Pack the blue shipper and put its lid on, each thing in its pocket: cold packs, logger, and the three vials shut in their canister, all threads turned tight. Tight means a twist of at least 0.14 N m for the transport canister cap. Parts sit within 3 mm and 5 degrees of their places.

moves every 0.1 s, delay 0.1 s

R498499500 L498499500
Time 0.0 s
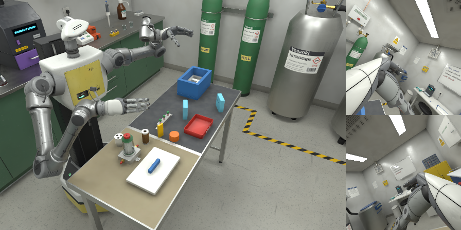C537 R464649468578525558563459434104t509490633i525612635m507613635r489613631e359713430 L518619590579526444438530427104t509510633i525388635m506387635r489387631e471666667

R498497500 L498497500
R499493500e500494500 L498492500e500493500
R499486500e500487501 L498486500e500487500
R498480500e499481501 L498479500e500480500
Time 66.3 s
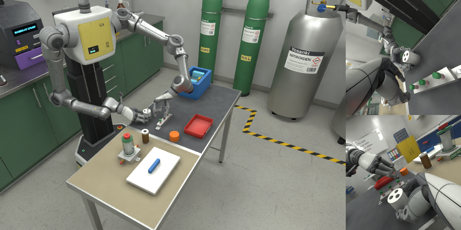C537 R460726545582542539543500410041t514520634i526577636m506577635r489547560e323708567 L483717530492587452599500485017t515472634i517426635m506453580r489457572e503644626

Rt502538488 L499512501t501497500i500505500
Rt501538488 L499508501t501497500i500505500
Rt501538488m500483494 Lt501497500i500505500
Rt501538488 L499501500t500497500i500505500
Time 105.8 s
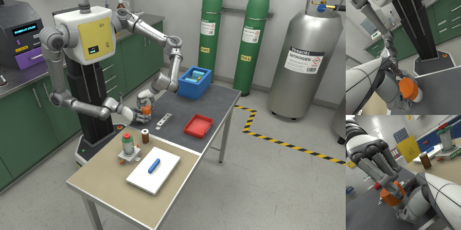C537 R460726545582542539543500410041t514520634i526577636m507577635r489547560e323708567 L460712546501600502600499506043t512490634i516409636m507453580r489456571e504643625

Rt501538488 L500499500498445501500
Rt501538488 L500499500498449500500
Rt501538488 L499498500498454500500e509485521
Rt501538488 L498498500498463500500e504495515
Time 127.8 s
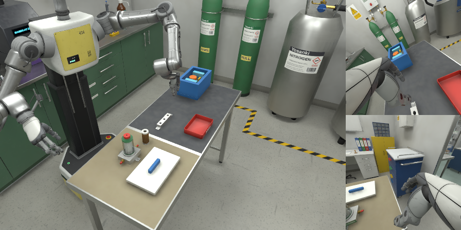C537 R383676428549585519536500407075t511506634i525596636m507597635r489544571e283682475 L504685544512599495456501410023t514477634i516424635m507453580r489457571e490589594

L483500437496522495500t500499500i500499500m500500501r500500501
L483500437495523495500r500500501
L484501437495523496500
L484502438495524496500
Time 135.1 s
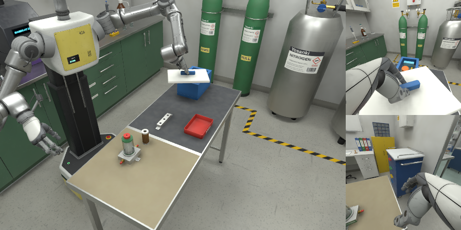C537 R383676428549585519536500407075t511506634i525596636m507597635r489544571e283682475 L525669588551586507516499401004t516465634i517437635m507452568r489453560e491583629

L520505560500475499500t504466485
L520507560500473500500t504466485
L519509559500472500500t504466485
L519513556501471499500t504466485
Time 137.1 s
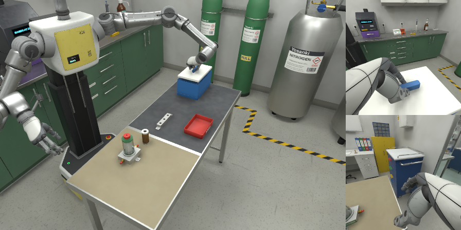C537 R383676428549585519536500407075t511506634i525596636m507597635r489544571e283682475 L541689635523586546589500454004t516465634i517437635m507452568r489453560e493604638

L498502500t504466485
L499503500t504466485
L499503500t504466484
L499502500t504466484
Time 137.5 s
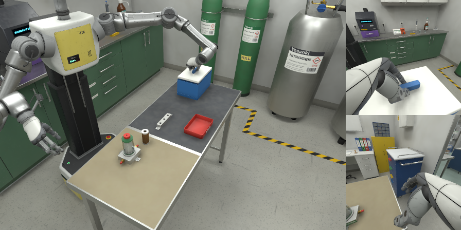C537 R383676428549585519536500407075t511506634i525596636m507597635r489544571e283682475 L541691635523586546589501454004t516465634i517437635m507452568r489453560e494605638

L498502500t504466485
L498503500t504466485
L499503500t504466485
L499503500t504466485
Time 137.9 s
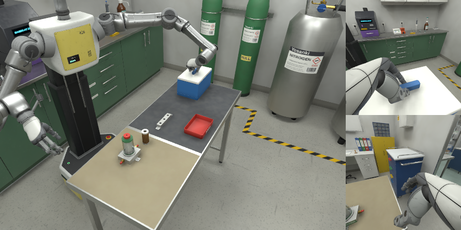C537 R383676428549585519536500407075t511506634i525596636m507597635r489544571e283681475 L541693635523586546589500454004t516465634i517437635m507452568r489453560e494606637

Lt504466485
L500499500t504466485
L499499500t504466485
Lt504466485
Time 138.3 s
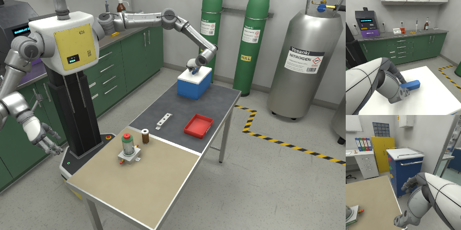C537 R383676428549585519536500407075t511506634i525596636m507597635r489544571e283682475 L541693635523586546589500454004t516465634i517437635m507452568r489453560e494606637

Lt504466485
Lt504466485
Lt504466485
L499500501t503474490i505527488
L499499501t501491497i502509497
Lt500501500i500499500
hold
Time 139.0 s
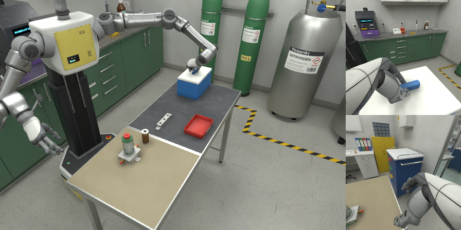C537 R383676428549585519536500407075t511506634i525596636m507597635r489544571e283682475 L541693635523586546589500454005t516466634i518437636m507452568r489453560e494606637

hold
Lt500500499i500500499
Lt500502500i500498500
Lt499506500i499492500m500501503r500501503
L499498500t499507500i499491500m500501505r500503506
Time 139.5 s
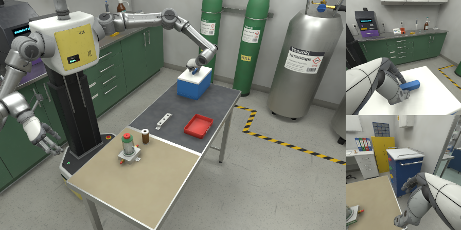C537 R383676428549585519536500407075t511506634i525596636m507597635r489544571e283682475 L541693635523586546589500454011t515469634i517432635m507452568r489453561e494606637

L499498499t499504500i499494500m500503506r500503507
L499498499t500501500m499500507r500502507
Lt500499500
Lm500499504r500500503
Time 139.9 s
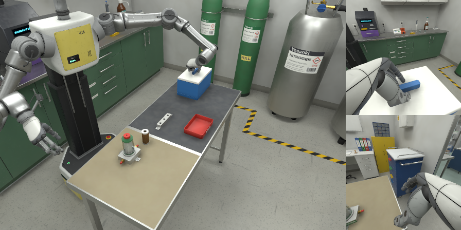C537 R383676428549585519536500407075t511506634i525596636m507597635r489544571e283682475 L541693635523586546589500454017t515473634i516426636m507454576r489457570e494606637

hold
Lm500500502r500500501
L498492500t499504501i500496500m500499502
L498479500t499507501i500492500
L497464500t498510500i500490500
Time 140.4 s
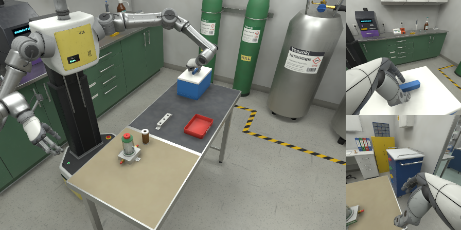C537 R383676428549585519536500407075t511506634i525596636m507597635r489544571e283682475 L540691634523586546589500454020t514475634i516424636m507453579r489457571e493603638

L494451500t498511500i500489500
L486446500t498511500i500489500
L476448499t498511500i500489500
L464458498t498510500i500490500
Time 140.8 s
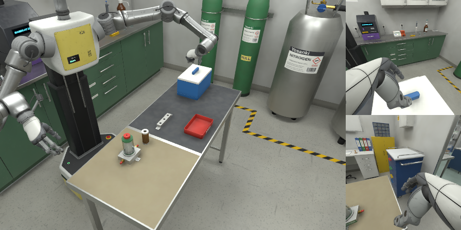C537 R383676428549585519536500407075t511506634i525596636m507597635r489544571e283682475 L537671634524586545589500454041t512488634i516410636m507453580r489457571e490590647

L454469497
L448481497
L447492497
L453498498e493494512
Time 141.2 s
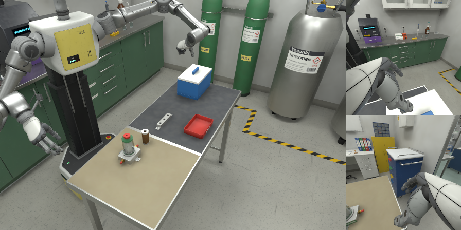C537 R383676428549585519536500407075t511506634i525596636m507597635r489544571e283682475 L518660633525586545589499453053t511496634i516402636m507453580r489457571e484584658

L465500498
L479500499
L491501500
L497500500
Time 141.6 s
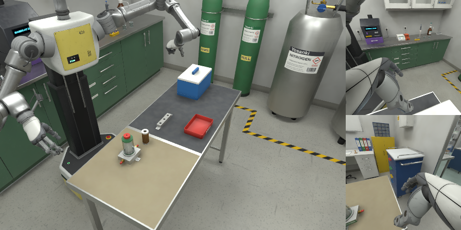C537 R383676428549585519536500407075t511506634i525596636m507597635r489544571e283681475 L506660632524586546589500454053t511497634i516402636m507453580r489457571e482582661

hold
hold
hold
L499500501
L499501501
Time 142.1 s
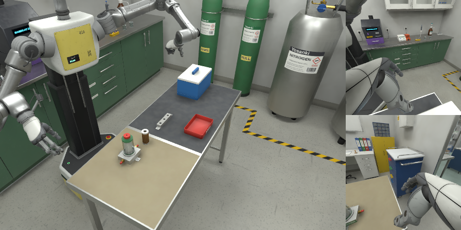C537 R383676428549585519536500407075t511506634i525596636m507597635r489544571e283681475 L506660632523586546589500454053t511497634i516402636m507453580r489457571e482583661

hold
hold
hold
hold
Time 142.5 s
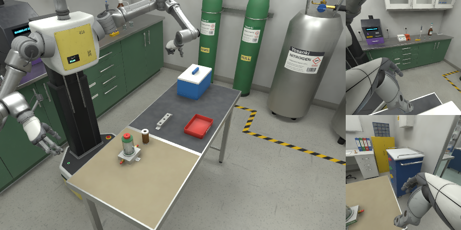C537 R383676428549585519536500407075t511506634i525596636m507597635r489544571e283682475 L506660632523586546589500454053t511497634i516402636m507453580r489457571e482583661

hold
hold
hold
hold
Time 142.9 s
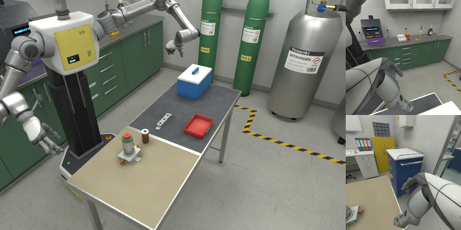C537 R383676428549585519536500407075t511506634i525596636m507597635r489544571e283681475 L506660632523586546589500454053t511497634i516402636m507453580r489457571e482583661

hold
hold
hold
hold
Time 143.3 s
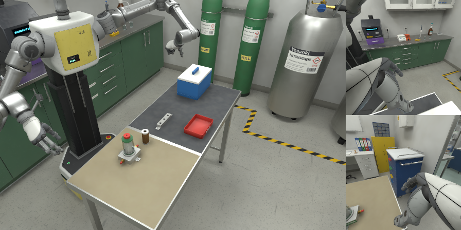C537 R383676428549585519536500407075t511506634i525596636m507597635r489544571e283681475 L506660632523586546589500454053t511497634i516402636m507453580r489457571e482583661

done
